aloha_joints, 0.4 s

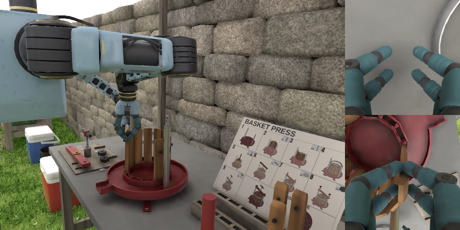R joints 89 9 -102 102 -94 75 120, 357 64 206, 1 6 -100, -90 44 2, 0, tips 19 -7 130, 19 7 130, -19 13 131, -19 -12 131. L joints 82 54 -123 61 -81 39 24, 553 472 64, 25 7 -97, 93 25 26, 26, tips 19 21 131, 19 -21 131, -19 -21 131, -19 21 131. Torso joints 729. Base. Camera -33 -768 493, 56 80 -22, 82 -57 3
[1.423, 0.938, -2.147, 1.070, -1.414, 0.680, 0.417, 0.23, 0.019, 0.021, 0.131, 0.019, -0.021, 0.131, -0.019, -0.021, 0.131, -0.019, 0.021, 0.131, 1.559, 0.153, -1.773, 1.788, -1.645, 1.313, 2.101, 0.00, 0.019, -0.007, 0.130, 0.019, 0.007, 0.130, -0.019, 0.013, 0.131, -0.019, -0.012, 0.131, 0.729, 0.000, 0.000, 0.000]

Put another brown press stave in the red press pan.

[1.423, 0.938, -2.148, 1.070, -1.414, 0.680, 0.417, 0.23, 0.019, 0.020, 0.131, 0.019, -0.021, 0.132, -0.019, -0.021, 0.132, -0.019, 0.021, 0.132, 1.543, 0.147, -1.791, 1.781, -1.667, 1.297, 2.105, 0.00, 0.018, -0.006, 0.130, 0.019, 0.006, 0.129, -0.019, 0.007, 0.129, -0.019, -0.007, 0.130, 0.729, 0.000, 0.000, 0.000]
